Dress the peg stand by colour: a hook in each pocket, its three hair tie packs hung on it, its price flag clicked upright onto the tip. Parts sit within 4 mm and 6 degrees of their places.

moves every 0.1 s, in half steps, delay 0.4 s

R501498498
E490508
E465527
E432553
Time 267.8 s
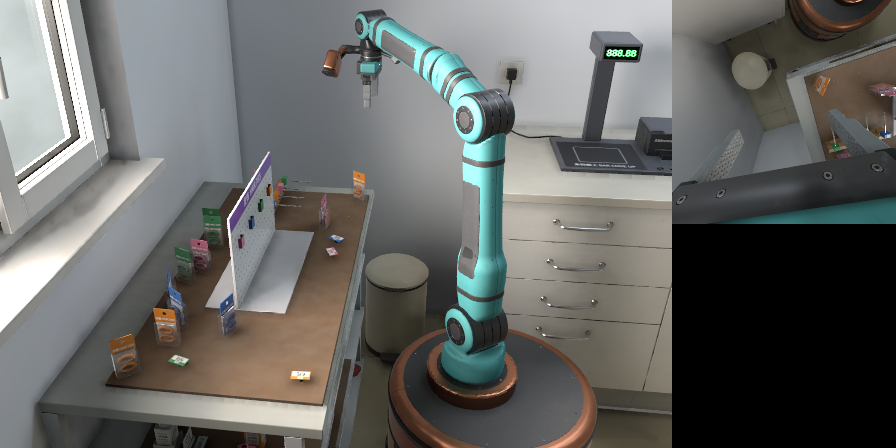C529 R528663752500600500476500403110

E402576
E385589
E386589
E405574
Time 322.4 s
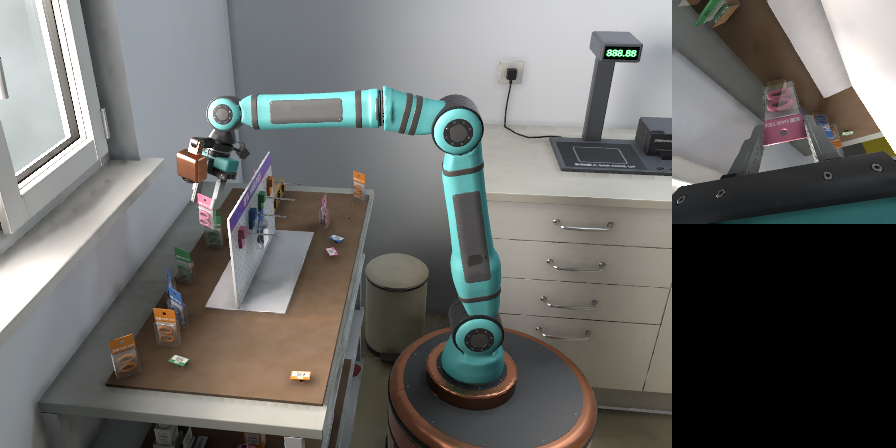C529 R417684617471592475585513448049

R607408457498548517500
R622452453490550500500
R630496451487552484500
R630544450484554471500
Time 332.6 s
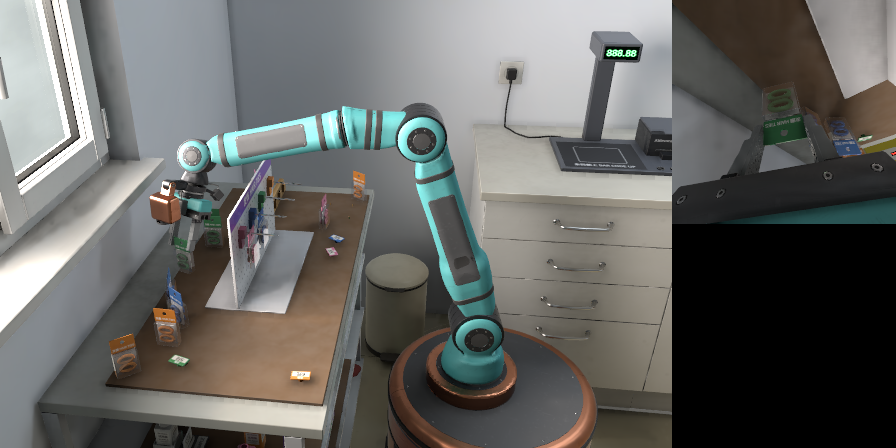C529 R401710609478591464586501449049

R589362520500538530500
R593366520495540531500
R599372518491542531500
R613388518486544525500
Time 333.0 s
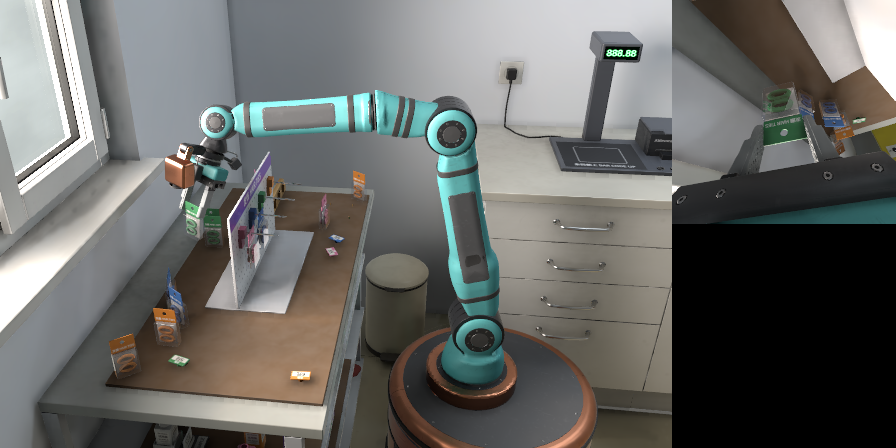C529 R412684612463589473579514440049

R626408517479548514500
R639446514473550497500
R645486513470552479500
R643536514468552464500
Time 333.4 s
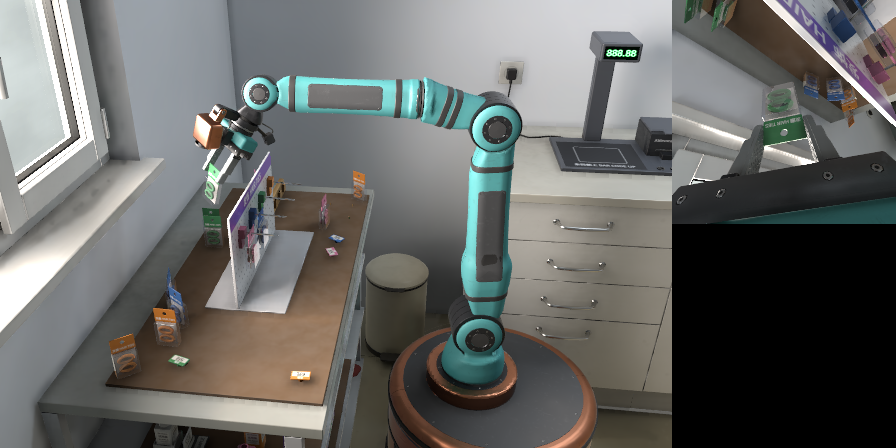C529 R427661616443580482559525423049

R636572513468552452500
R624600516473552449500
R610618520479550451500
R589628531490544465500
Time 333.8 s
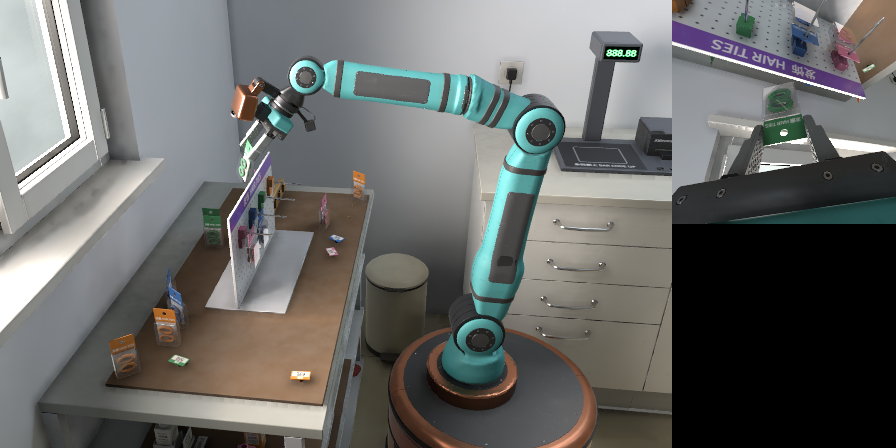C529 R449650618437577489534514407049

R564630539501536478500
R535618545510526494500
R514598543516516505500
R500570536515508510500
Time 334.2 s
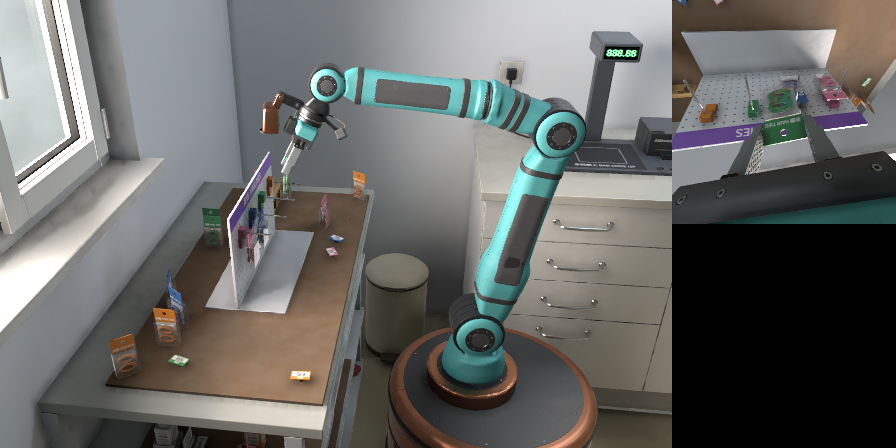C529 R471665621457590491505492400049

R498546527514502510500
R498524514
R499508506505500503500
R500500502
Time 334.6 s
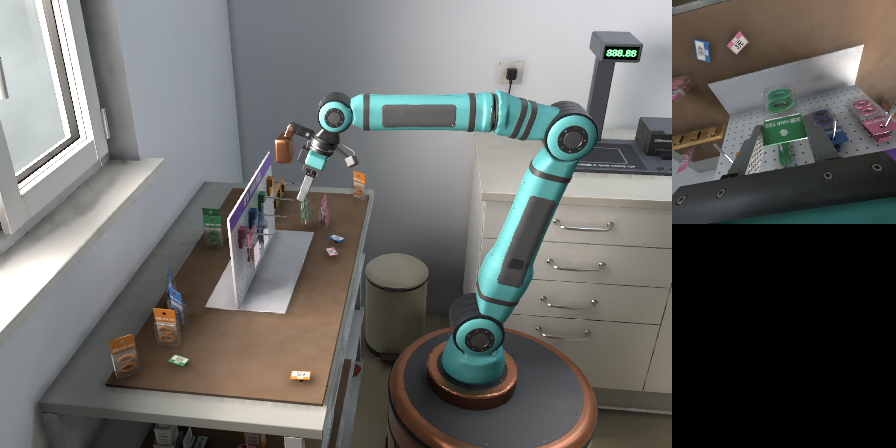C529 R478686628463593500486495401049

hold
hold
R492498501
R480498503
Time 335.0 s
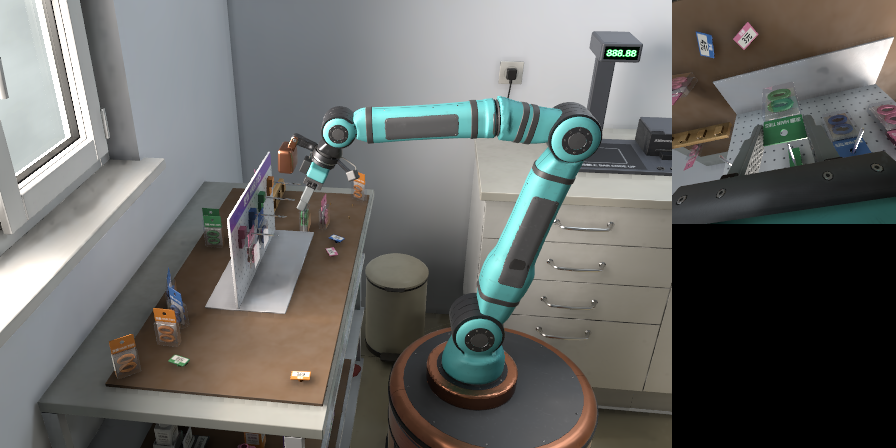C529 R478692631458591506485500401049

R468498505
R464498505
R462496506
R458494506
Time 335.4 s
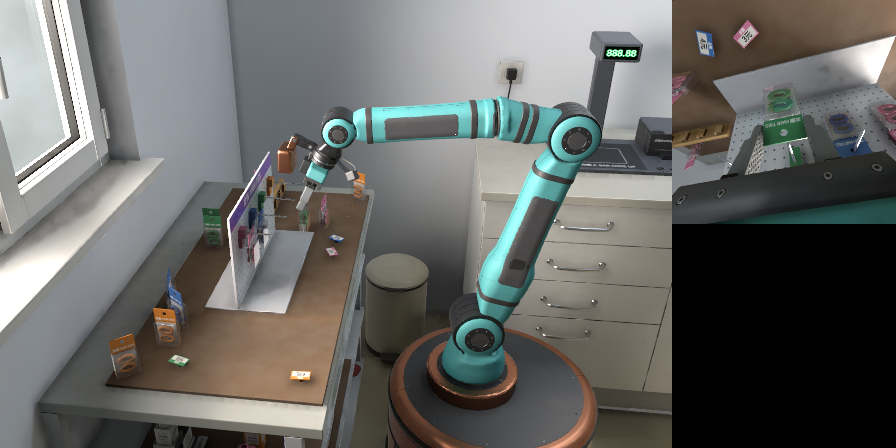C529 R477692632458591506485500401049

R447496508
R439496509
R439496509
R447496508
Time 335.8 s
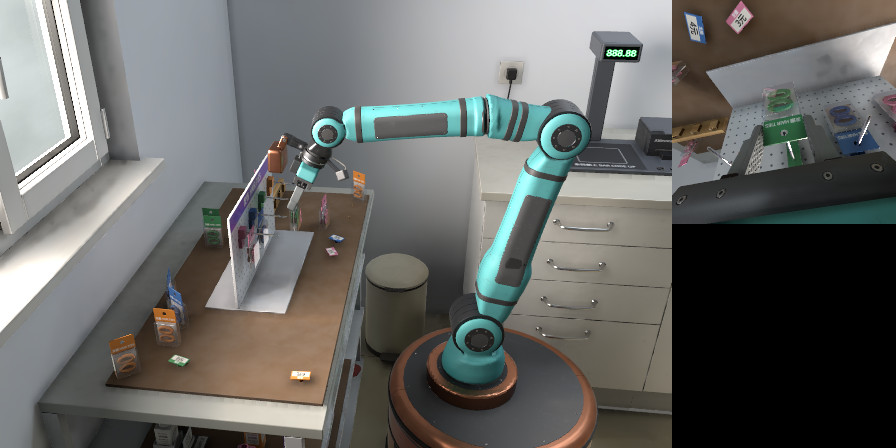C529 R471692633458591506485500401049

R460496506
R472500504
R484500502
hold
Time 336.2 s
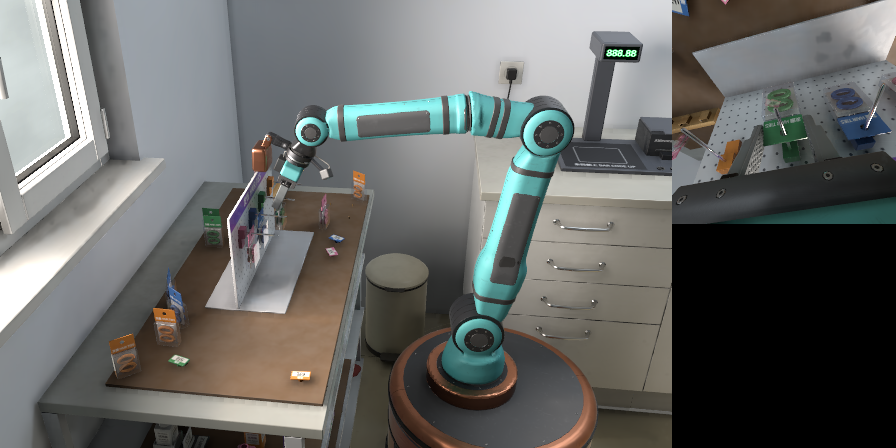C529 R460691634459591506485500401049

hold
hold
R502498500500500500521
hold
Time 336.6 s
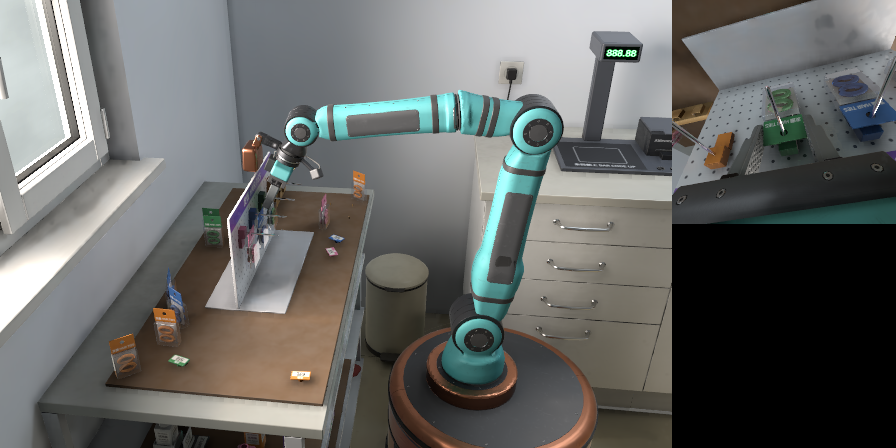C529 R455692635458591506485500401049

hold
hold
hold
hold
R510482498
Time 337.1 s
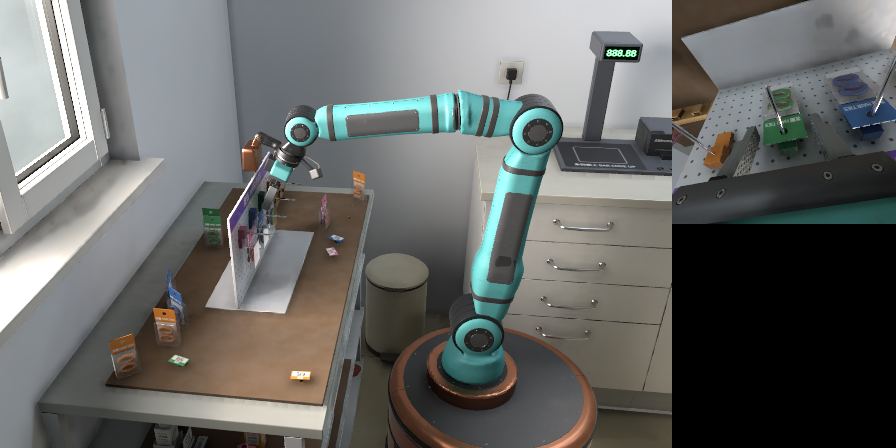C529 R455692635458591506485500401070

R518462497
R526428498500502502500
R526402500502508502500
R502386512506520501500
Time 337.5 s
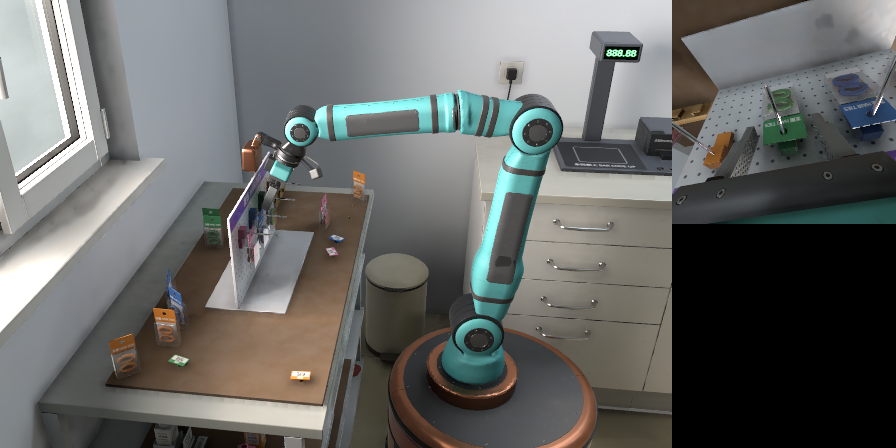C529 R455692635458591506485500401070

R467386524512532502500
R425412535515542505500
R395446543516550506500
R380496545510558505500
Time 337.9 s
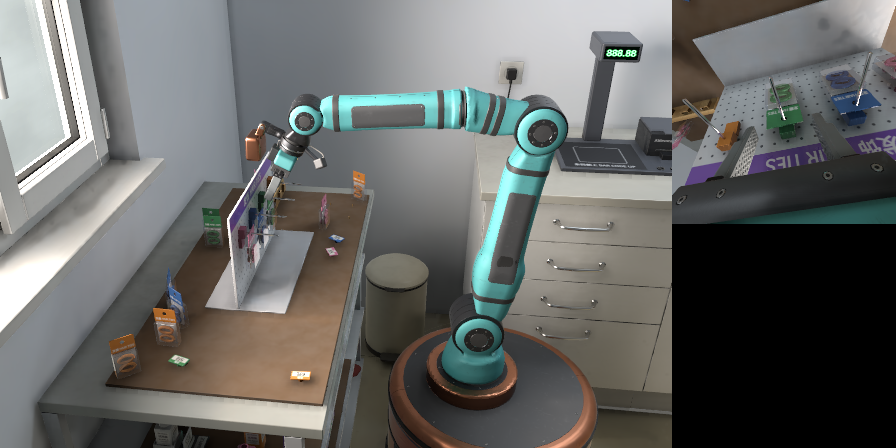C529 R459682635458590507484500401070

R377538543503568503500
R390574536496576502500
R409592528491584501500
R428600523488590502500
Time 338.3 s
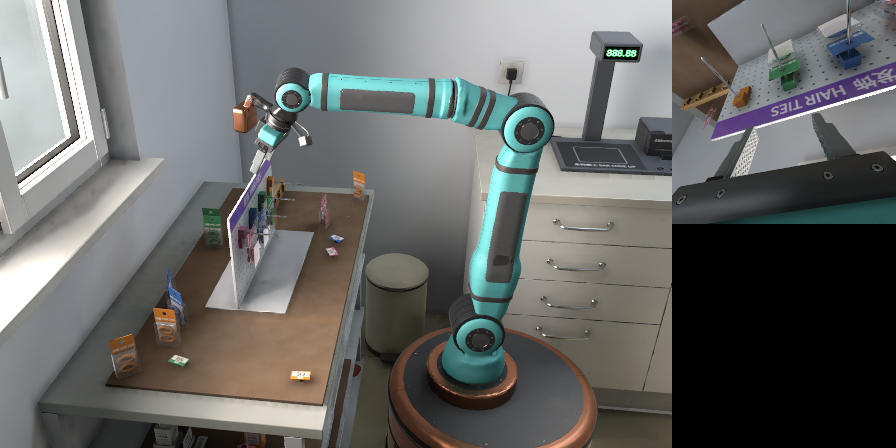C529 R449666640460589523463507407070

R438602519489592503500
R444604516492590504500
R450602514494586503500
R455590513497578503500
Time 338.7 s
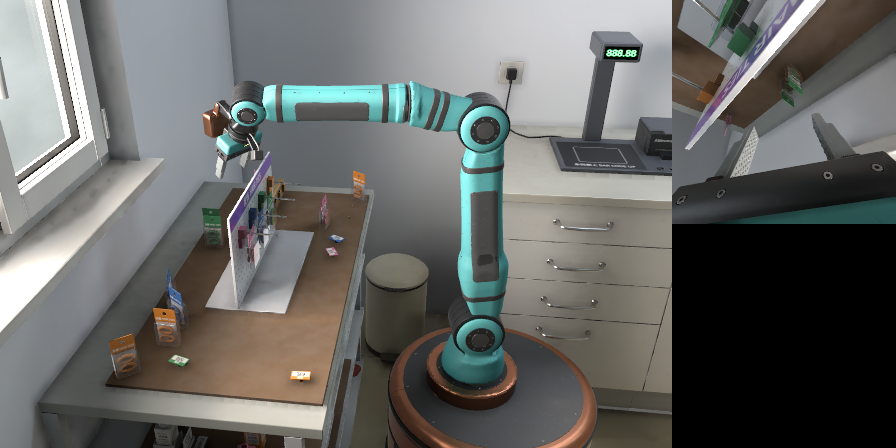C529 R430676646472589537428506431070

R465574510500566502500
R475554507502548502500
R484536506502532502500
R492518504502518500500
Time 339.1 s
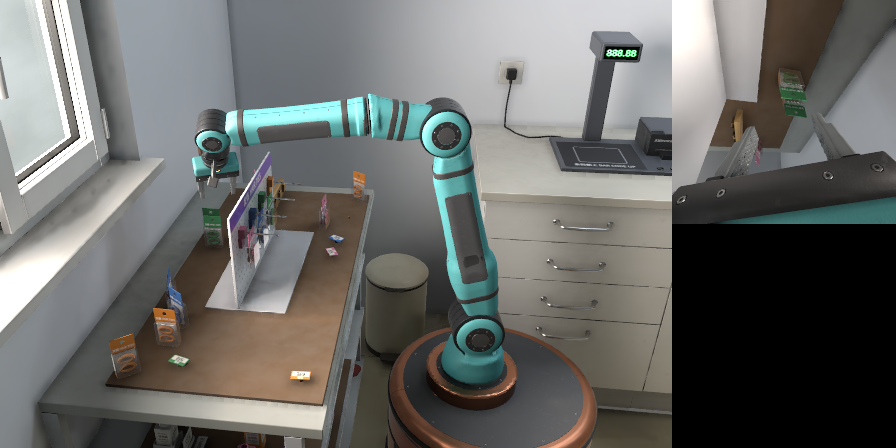C529 R419694649492591541403501477070

R496508502500508500500
hold
hold
R503510506
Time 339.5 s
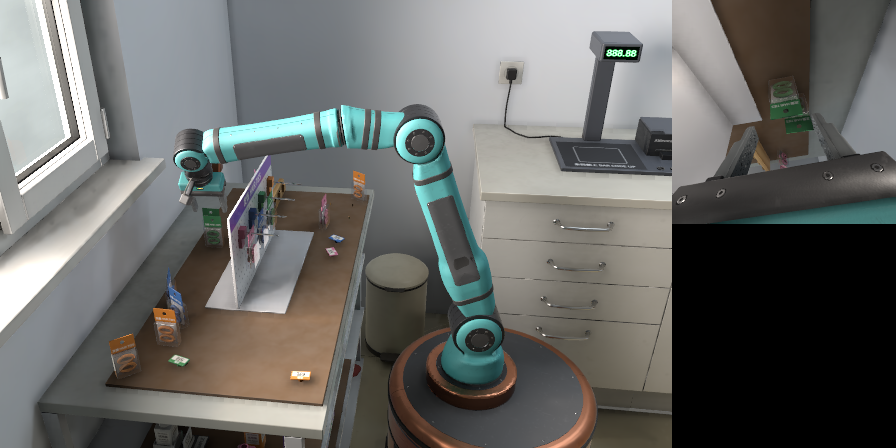C529 R414704650503591542400500508070

R504526514498498500500
R503544522
R504550526
R505544522
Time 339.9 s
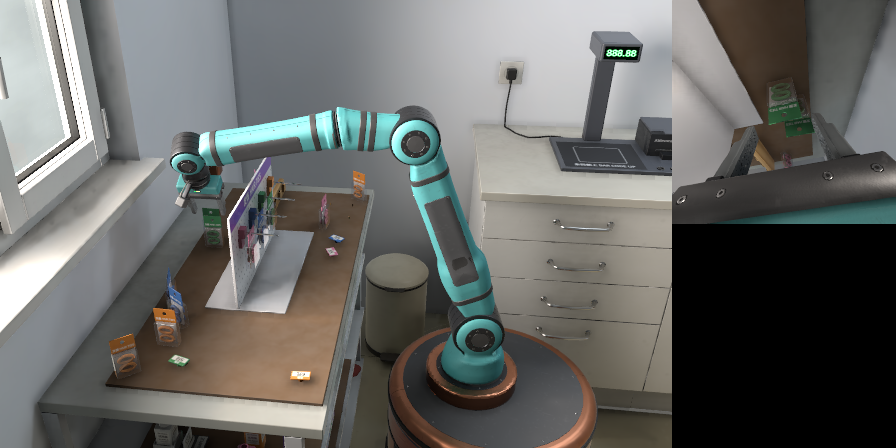C529 R413706651506590542401500514070

R504534518
R503518510
R503508506
hold
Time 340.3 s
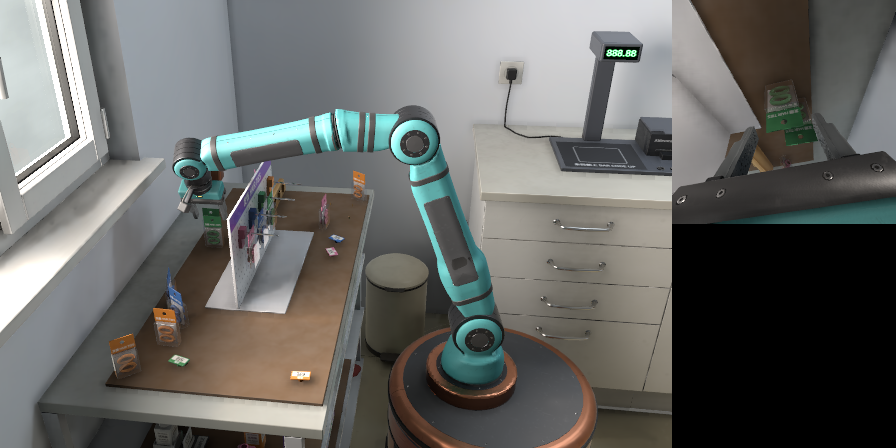C529 R413712653505591541401500513070

hold
R502496500500500500477
hold
hold
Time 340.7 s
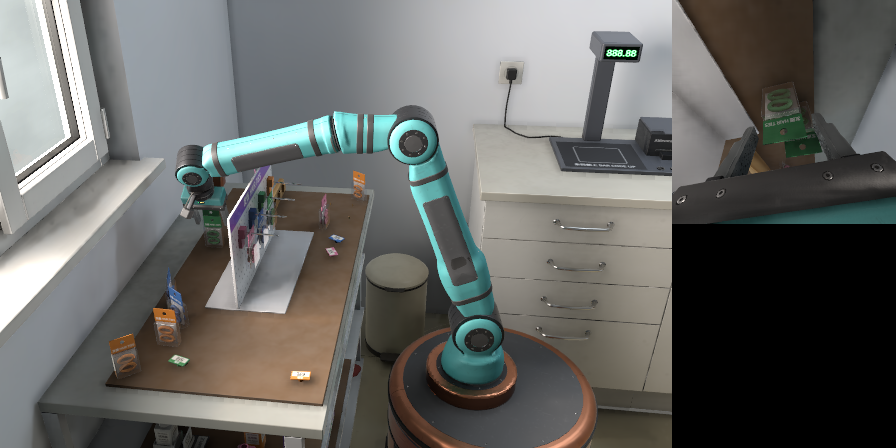C529 R414717656505591541401500513070

hold
hold
hold
R502482502
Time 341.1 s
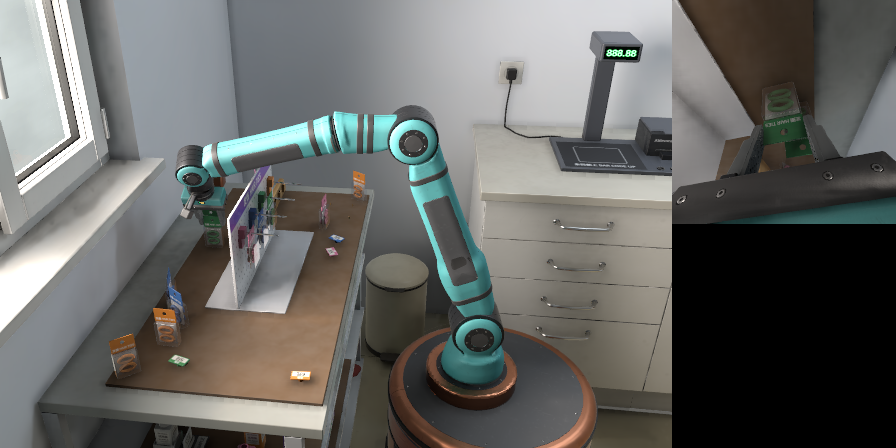C529 R414717656505591541401500513049

R502462502500498500500
R506428499502494498500
R514400496505486495500
R527378493511466489500
R541368492519448484500
R550368496527434477500
